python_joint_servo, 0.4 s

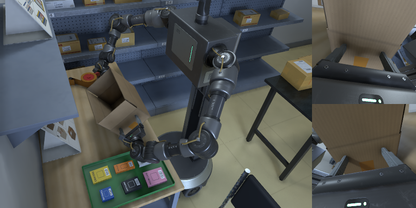R joints 62 52 -113 89 16 50 -85, 467 -184 149, 0 100 -8, 79 -6 -61, 99. L joints 56 43 -94 82 -10 53 -96, 486 119 148, -13 -99 -9, -78 5 62, 100. Torso joints 818. Base. Camera 807 938 1123, -36 -63 -68, -89 45 6
right.servo_j([1.079, 0.909, -1.964, 1.553, 0.288, 0.878, -1.478])
right.gripper.move(0.099)
left.servo_j([0.983, 0.750, -1.634, 1.439, -0.169, 0.930, -1.671])
left.gripper.move(0.100)
torso.move(0.818)
base.move(0.000, 0.000, 0.000)

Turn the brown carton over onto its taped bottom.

right.servo_j([1.180, 0.855, -2.173, 1.531, 0.354, 0.766, -1.996])
right.gripper.move(0.100)
left.servo_j([1.059, 0.729, -1.834, 1.468, -0.030, 0.771, -2.155])
